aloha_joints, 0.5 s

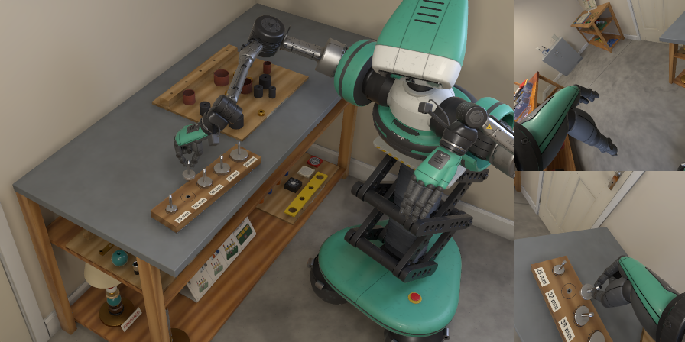R joints -42 126 56 93 68 -80 89, 633 -369 137, 2 -5 -100, 64 -77 5, 0, tips 15 37 124, 16 55 125, 6 45 63, -10 42 56, -22 42 51. L joints 129 74 -69 125 91 -99 50, 441 250 308, 0 0 -100, -100 0 0, 96, tips 15 12 123, 21 -106 124, 4 -106 125, -13 -107 122, -28 -104 102. Torso joints 132. Base. Camera 1440 750 1337, -52 -54 -67, -73 69 1
[2.252, 1.299, -1.197, 2.187, 1.594, -1.720, 0.877, 1.00, 0.015, 0.012, 0.123, 0.021, -0.106, 0.124, 0.004, -0.106, 0.125, -0.013, -0.107, 0.122, -0.028, -0.104, 0.102, -0.730, 2.204, 0.978, 1.629, 1.183, -1.401, 1.561, 0.00, 0.015, 0.037, 0.124, 0.016, 0.055, 0.125, 0.006, 0.045, 0.063, -0.010, 0.042, 0.056, -0.022, 0.042, 0.051, 0.132, 0.000, 0.000, 0.000]

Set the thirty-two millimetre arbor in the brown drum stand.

[2.251, 1.301, -1.197, 2.187, 1.595, -1.718, 0.876, 1.00, 0.015, 0.012, 0.123, 0.021, -0.106, 0.124, 0.004, -0.106, 0.125, -0.013, -0.107, 0.122, -0.028, -0.104, 0.102, -0.805, 2.305, 0.973, 1.542, 1.185, -1.346, 1.611, 0.00, 0.016, 0.048, 0.121, 0.018, 0.045, 0.122, 0.006, 0.045, 0.063, -0.010, 0.042, 0.056, -0.022, 0.042, 0.051, 0.132, 0.000, 0.000, 0.000]
